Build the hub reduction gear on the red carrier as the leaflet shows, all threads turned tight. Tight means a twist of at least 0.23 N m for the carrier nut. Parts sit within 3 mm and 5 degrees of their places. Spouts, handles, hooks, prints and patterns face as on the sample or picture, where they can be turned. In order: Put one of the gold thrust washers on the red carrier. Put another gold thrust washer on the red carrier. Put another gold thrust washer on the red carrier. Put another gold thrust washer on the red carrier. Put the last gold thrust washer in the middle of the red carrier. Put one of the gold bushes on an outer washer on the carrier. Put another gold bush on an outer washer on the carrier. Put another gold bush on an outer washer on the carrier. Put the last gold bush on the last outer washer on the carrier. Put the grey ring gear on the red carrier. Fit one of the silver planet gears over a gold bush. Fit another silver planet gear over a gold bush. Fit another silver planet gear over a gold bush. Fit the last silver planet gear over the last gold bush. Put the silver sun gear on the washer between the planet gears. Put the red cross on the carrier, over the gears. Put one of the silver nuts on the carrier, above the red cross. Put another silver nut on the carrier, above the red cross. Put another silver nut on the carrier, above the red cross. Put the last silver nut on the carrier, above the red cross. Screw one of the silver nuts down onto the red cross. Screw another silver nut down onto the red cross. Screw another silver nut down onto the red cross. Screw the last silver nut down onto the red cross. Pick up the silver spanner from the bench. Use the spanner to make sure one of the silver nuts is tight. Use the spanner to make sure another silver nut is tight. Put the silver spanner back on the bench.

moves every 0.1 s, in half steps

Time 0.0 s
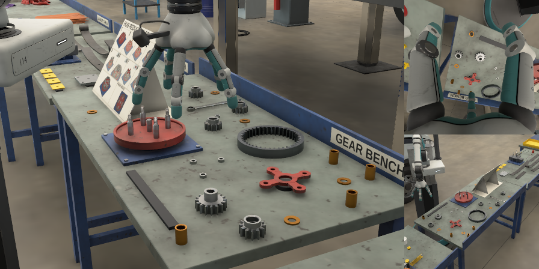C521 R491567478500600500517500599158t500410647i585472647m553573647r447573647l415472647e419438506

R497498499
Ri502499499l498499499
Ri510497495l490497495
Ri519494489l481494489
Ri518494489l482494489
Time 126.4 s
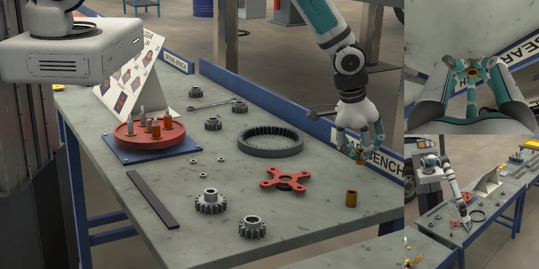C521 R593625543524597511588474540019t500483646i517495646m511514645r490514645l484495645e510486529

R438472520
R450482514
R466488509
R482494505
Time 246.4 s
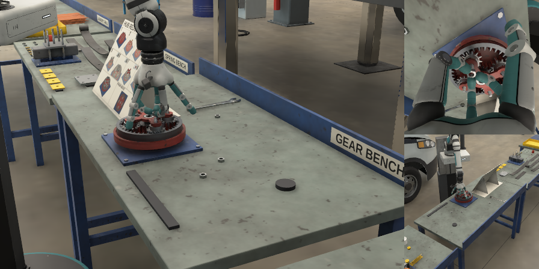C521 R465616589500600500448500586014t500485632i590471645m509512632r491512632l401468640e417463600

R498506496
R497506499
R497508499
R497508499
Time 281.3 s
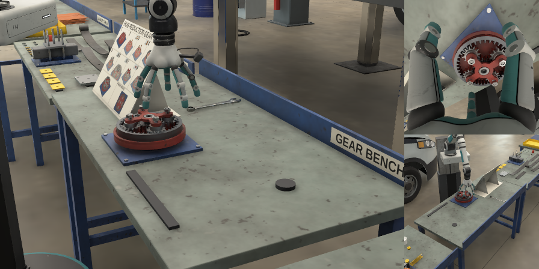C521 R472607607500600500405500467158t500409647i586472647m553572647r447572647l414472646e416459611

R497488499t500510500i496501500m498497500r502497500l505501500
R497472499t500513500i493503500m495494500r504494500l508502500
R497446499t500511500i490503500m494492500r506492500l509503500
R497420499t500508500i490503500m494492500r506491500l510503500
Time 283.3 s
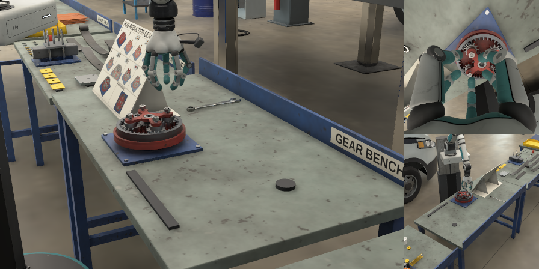C521 R472597608500600500406500465053t500460646i532490647m519526647r481526647l470490646e410454611

R497586499t500511500i496501500m498497500
R497570499t500502499i495502498m496494498r504495498l505501498
R496550497t500501500i499500500m499499500r501499500l501500500
R496530497t500502500
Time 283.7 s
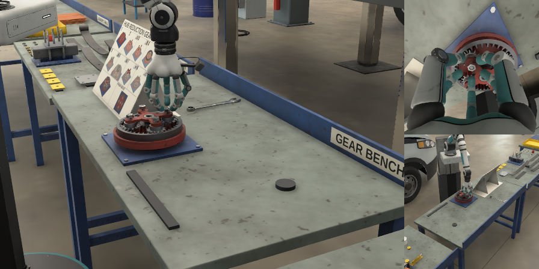C521 R472614608499600500407499464042t500467646i527491646m516522646r484522646l473491646e419463611

R497514499t500503500i498501500m499499500r501498500l502501500
Rt500500501i501500500m501501500r499501500l499500500
Rt500502500i501500500
Ri501500500
hold
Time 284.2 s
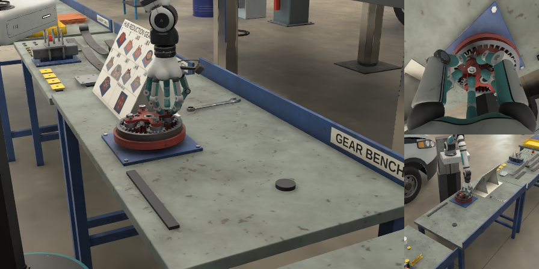C521 R472616608500600500407500464042t500470647i528491646m517523646r483523646l472491646e420465611

R493500508
R486502524501500497500
R471502509
R458500477
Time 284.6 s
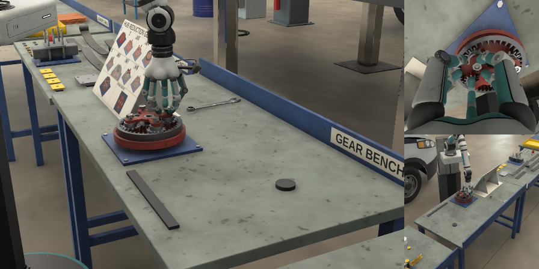C521 R469616610501600500407501464042t500471646i529490647m517523647r483524646l472491646e420464612

R478500448
R522498436
R555500458
R576498506t500504499
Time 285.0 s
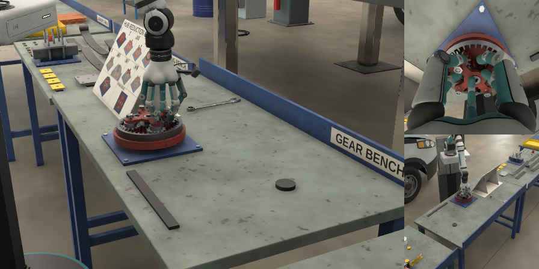C521 R470616601500600501407501464043t500470647i528491646m517523646r483524646l469493647e420465607

R558496552t500501500l506494500
R521498580l512489499
R465498569r497491499
R424498537r496487499l501499500
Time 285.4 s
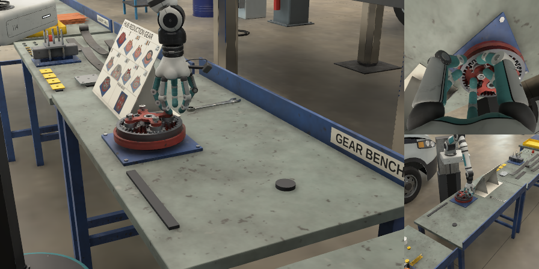C521 R476616613501600500407501464047t500472647i528491646m527522647r483527647l473491646e422466614

R415500483m492499499r500496499
R440500437m487499498r500499500
R490502419i496507499m495500499r500501500
R547500431i496507498m498501500
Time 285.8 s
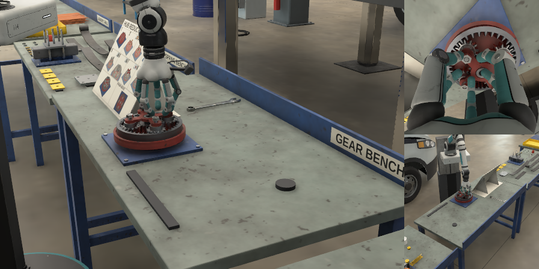C521 R465616607501600500407501463047t500463649i530488647m518522646r483523646l472491647e419463609

R570500470t500511497i499502500
R577496528t500504499
R549498569t500500499l509490499
R495500583t500499500l511491498
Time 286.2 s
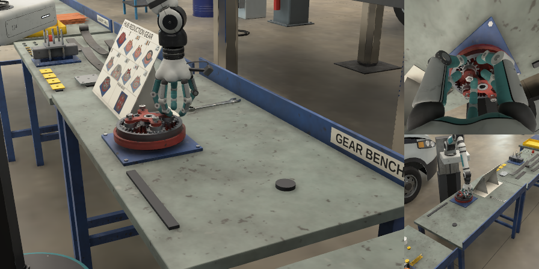C521 R478616607499600500407500463046t500472646i528491647m517523646r488535647l470492647e423468610

R449498560r494487499l503499499
R415498515
R421500464m486500499r500498500
R460500424m492499499
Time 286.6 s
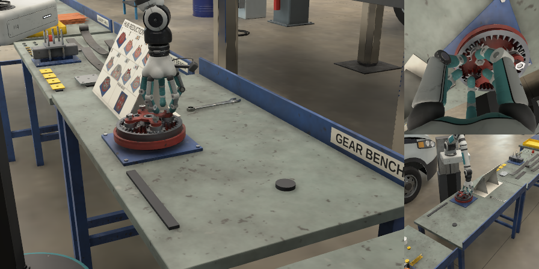C521 R467616611502600500407501463043t500471646i532480648m519524647r482523647l473491646e419462613

R509502422i494509497m498499499
R560500444i497504499
R575500495t500509498
R571496550t500502500m501501501l504498500
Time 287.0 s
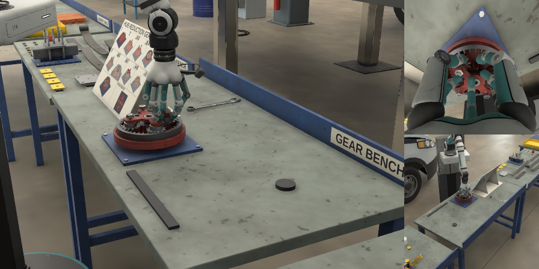C521 R472616600500600501407500464042t500470647i527490646m515523646r483523647l465501647e422467607

R533496577m501501501l511486500
R473498579t500499500r500494499
R435500543r497488499l502498500
R411500492m494498499r499495499
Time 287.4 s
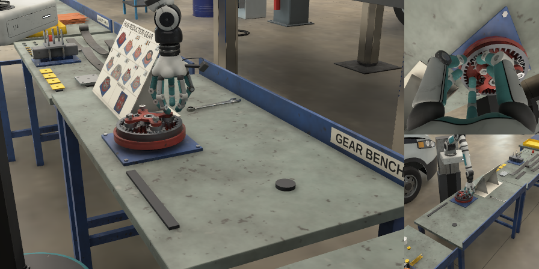C521 R473616614501600500407501463049t500471647i527491647m532522648r484525647l473491647e421465614

R433500448m485499498
R477500417i497505499m494500499r499499500
R531502428i494508498m497501500
R572500461t500511497i499503499m499501500
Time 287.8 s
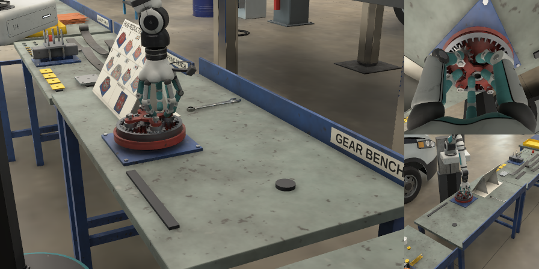C521 R468616602501600501407501463044t500467648i527489647m516523647r483523647l473491647e419464607

R574498519
R559498566t500501500m501500500l507491499
R512496580l512484499
R453498569r498491499l504495499
